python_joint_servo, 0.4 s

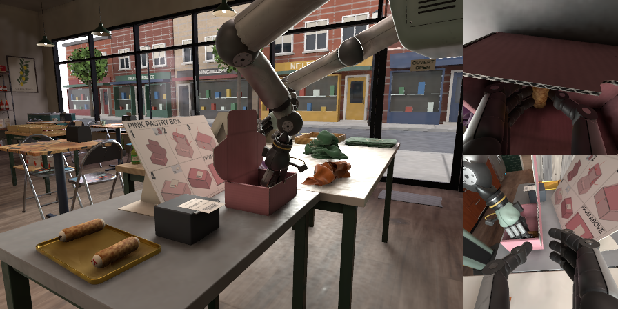R joints 72 17 -101 27 -69 66 89, 612 -105 990, -20 85 -50, 97 22 -1, 27, tips 0 -23 145, 23 22 146, 0 22 146, -23 22 146. L joints 63 16 -105 87 -54 -43 77, 508 29 834, 36 -2 -93, -22 97 -10, 23, tips 0 21 145, 23 -19 146, 0 -20 147, -23 -17 146. Torso joints 888. Base. Camera -103 805 1115, 70 -70 -17, -71 -71 -1
right.servo_j([1.253, 0.297, -1.756, 0.467, -1.196, 1.154, 1.552])
right.gripper.move(0.027)
right.move_thumb(0.000, -0.023, 0.145)
right.move_index(0.023, 0.022, 0.146)
right.move_middle(0.000, 0.022, 0.146)
right.move_ring(-0.023, 0.022, 0.146)
left.servo_j([1.107, 0.284, -1.840, 1.522, -0.943, -0.755, 1.337])
left.gripper.move(0.023)
left.move_thumb(0.000, 0.021, 0.145)
left.move_index(0.023, -0.019, 0.146)
left.move_middle(0.000, -0.020, 0.147)
left.move_ring(-0.023, -0.017, 0.146)
torso.move(0.888)
base.move(0.000, 0.000, 0.000)

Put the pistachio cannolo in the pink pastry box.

left.servo_j([1.105, 0.283, -1.842, 1.520, -0.935, -0.755, 1.333])
left.gripper.move(0.008)
left.move_thumb(0.000, 0.009, 0.141)
left.move_index(0.023, -0.012, 0.144)
left.move_middle(0.000, -0.010, 0.143)
left.move_ring(-0.023, -0.013, 0.145)
